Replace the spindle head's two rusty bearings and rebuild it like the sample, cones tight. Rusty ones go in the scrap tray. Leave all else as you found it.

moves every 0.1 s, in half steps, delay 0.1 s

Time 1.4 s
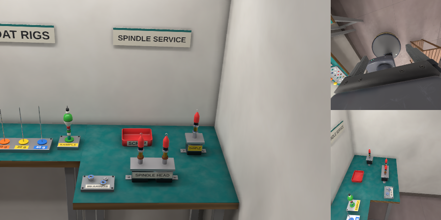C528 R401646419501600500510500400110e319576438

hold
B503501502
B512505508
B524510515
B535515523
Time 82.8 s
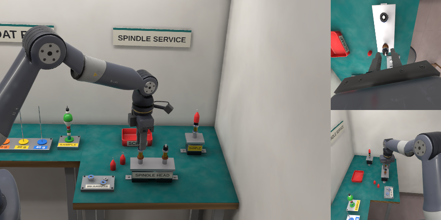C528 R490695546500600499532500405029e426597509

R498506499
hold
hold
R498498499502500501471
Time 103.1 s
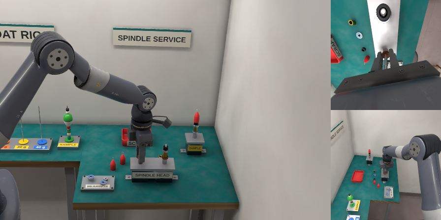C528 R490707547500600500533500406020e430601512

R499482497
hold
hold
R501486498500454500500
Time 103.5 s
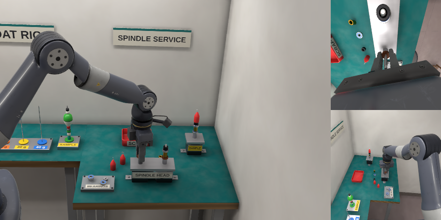C528 R490707546500600500533500406020e430601512

R501484498502408501500
R500484500503392499500
R498486499503390499500
R499486497500390500500
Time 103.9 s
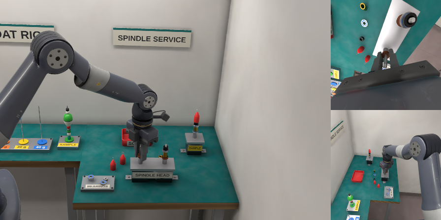C528 R490706546499600500577500437020e430601511

R499486497500390500500
R498486499502390501500
R498486499502390501500
R498488499503390499500
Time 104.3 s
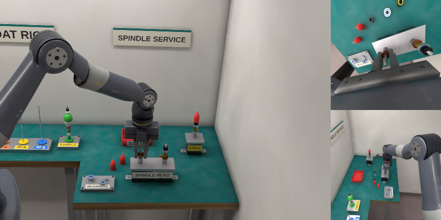C528 R490705546499600500599501515020e429600511

R499488497503388499500
R499488497500390500500
R499486497500406500500
R498486499500482500500
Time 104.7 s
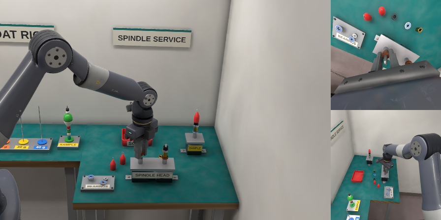C528 R490704546500600500556500583020e429600511

R498486499500564500500
R498486499501604498500
R498486499499610497500
R499486497498610499500
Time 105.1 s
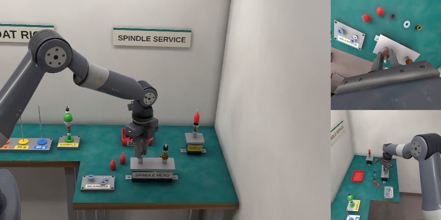C528 R490703547500600500575500566020e428600511

R499486497500610500500
R499486497500610500500
R498486499500610500500
R498486499500610500500
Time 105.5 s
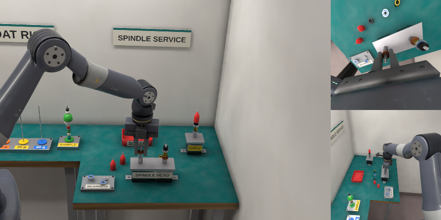C528 R490702546500600500599500488020e428599511

R498486499500610500500
R499486497498610499500
R499488497498610499500
R499488497500610500500
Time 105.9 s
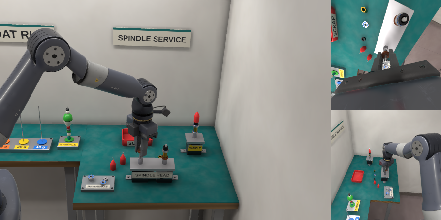C528 R490701546500600500558500419020e428599510

R499486497500612500500
R499486497498610499500
R501486498498610499500
R501486498499610497500
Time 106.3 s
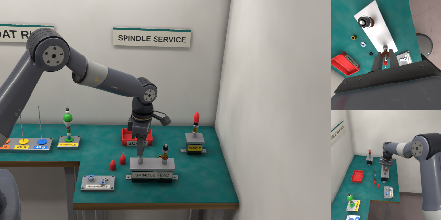C528 R490700546499600500469499405020e428599510

R499486497499610497500
R499486497498610499500
R499486497500612500500
R499486497501612498500
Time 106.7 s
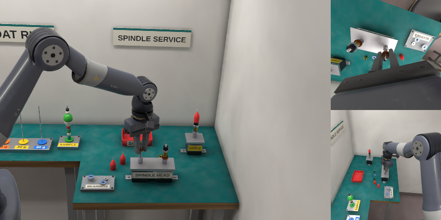C528 R490699547499600500414499450020e427598510

R499486497498612499500
R499486497498610499500
R499488497498602499500
R499488497500564500500
